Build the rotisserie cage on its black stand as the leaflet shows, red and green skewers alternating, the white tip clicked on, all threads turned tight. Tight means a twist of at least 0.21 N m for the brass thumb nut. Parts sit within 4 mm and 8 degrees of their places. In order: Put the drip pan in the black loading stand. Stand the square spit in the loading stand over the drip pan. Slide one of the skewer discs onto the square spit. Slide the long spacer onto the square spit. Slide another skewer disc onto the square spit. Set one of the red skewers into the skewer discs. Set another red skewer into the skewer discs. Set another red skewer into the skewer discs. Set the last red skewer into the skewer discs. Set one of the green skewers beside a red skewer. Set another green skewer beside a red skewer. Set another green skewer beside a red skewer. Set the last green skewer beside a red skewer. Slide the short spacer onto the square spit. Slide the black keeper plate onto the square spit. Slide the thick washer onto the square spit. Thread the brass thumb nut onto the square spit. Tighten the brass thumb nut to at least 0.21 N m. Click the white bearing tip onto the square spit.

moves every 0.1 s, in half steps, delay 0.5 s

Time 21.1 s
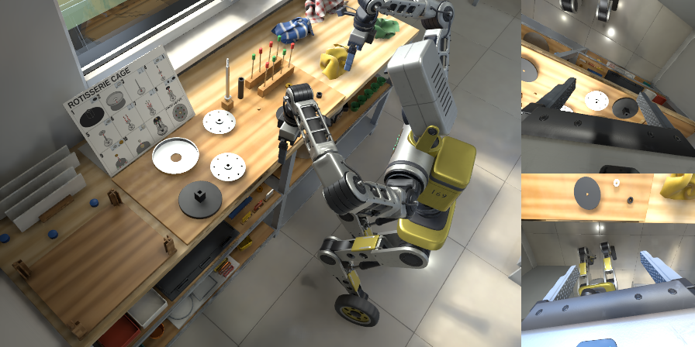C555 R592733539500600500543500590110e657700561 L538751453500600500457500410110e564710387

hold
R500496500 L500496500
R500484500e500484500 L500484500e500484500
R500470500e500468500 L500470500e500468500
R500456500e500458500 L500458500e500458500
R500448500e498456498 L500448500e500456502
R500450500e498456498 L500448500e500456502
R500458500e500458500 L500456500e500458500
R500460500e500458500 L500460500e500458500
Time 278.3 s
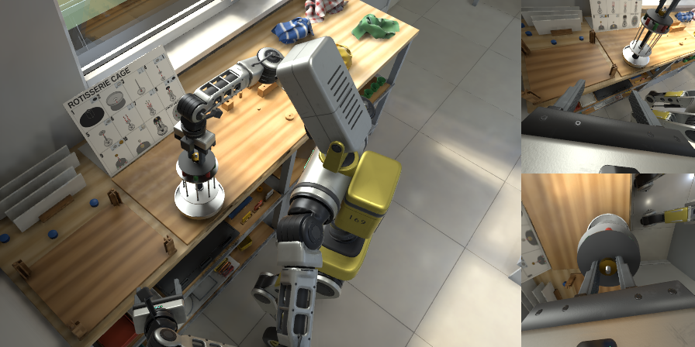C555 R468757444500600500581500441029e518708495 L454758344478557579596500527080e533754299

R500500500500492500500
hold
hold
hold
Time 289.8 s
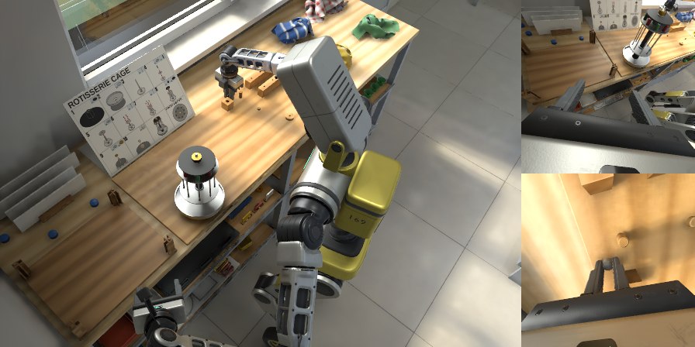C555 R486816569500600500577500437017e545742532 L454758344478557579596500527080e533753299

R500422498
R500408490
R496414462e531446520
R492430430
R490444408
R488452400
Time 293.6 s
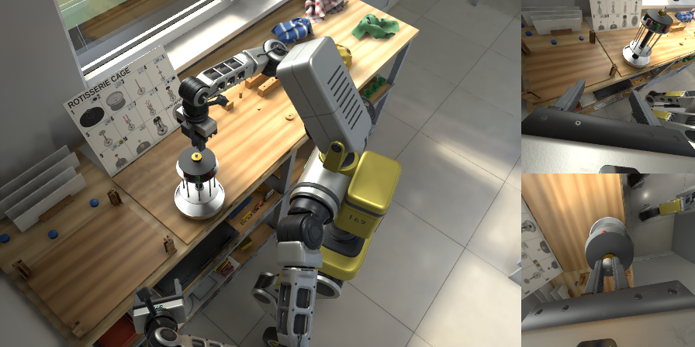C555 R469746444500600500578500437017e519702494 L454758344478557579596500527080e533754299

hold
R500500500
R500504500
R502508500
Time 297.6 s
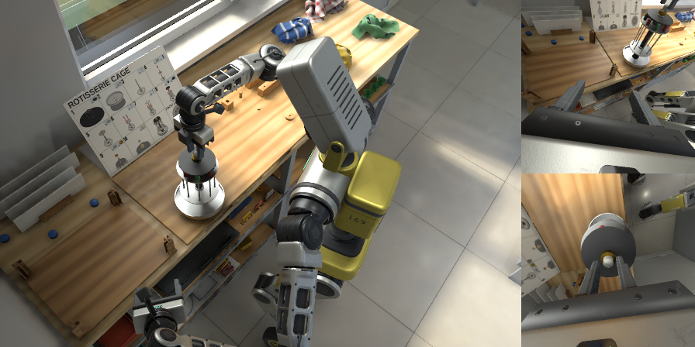C555 R468748443500600500577500437030e519703494 L454758344478557579596500527080e533754299

R581494518
R558496513
R532500508
hold
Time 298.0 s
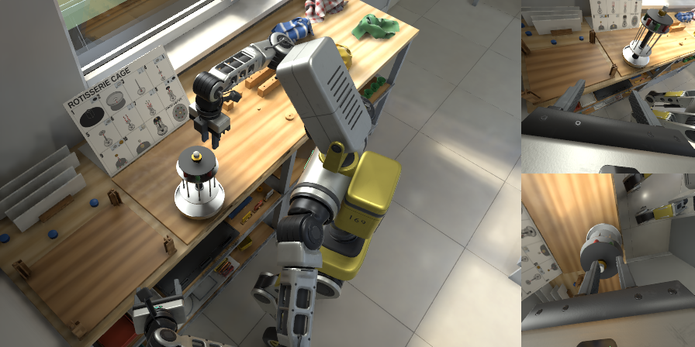C555 R484740447499600500577500437030e527698506 L454758344478557579596500527080e533754299

R502500500
hold
hold
hold
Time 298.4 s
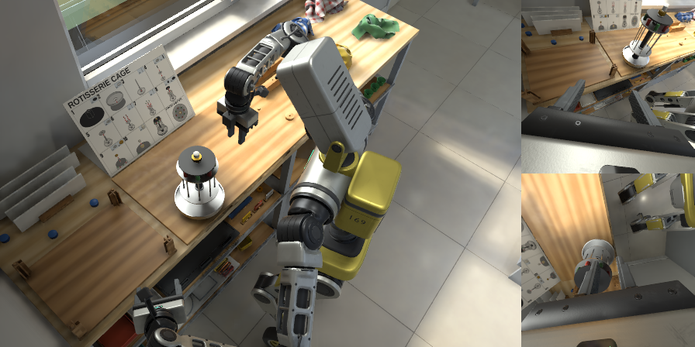C555 R499739450499600500577500437030e533697513 L454758344478557579596500527080e533754299

hold
hold
hold
hold
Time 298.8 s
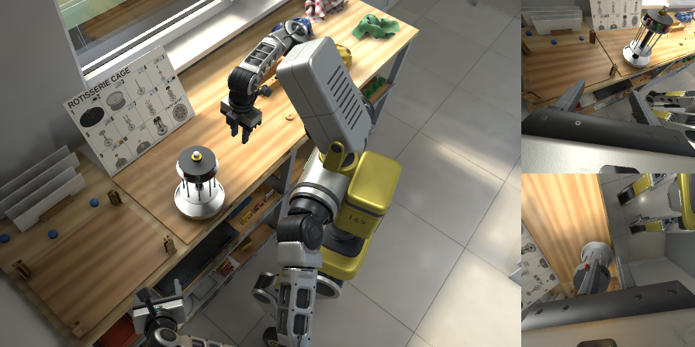C555 R500739451500600500577500437030e533697514 L454758344478557579596500527080e533754299

hold
hold
hold
hold
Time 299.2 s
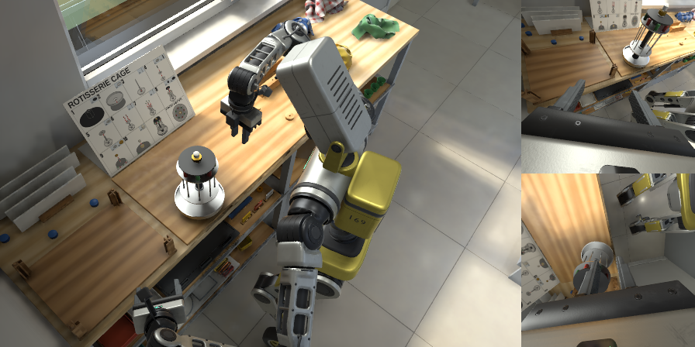C555 R500739451500600500577500437030e533697513 L454758344478557579596500527080e533754299

hold
hold
hold
hold
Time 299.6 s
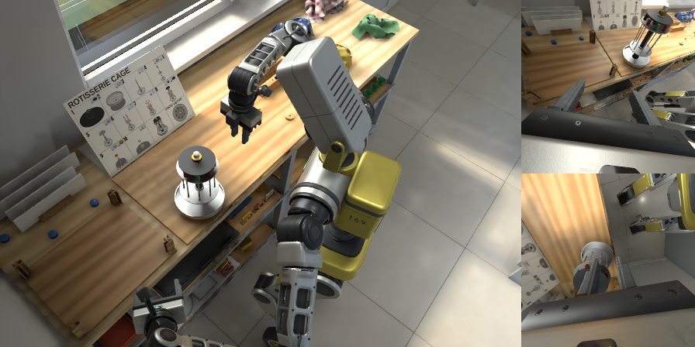C555 R500739451500600500577500437030e533697513 L454758344478557579596500527080e533754299

done
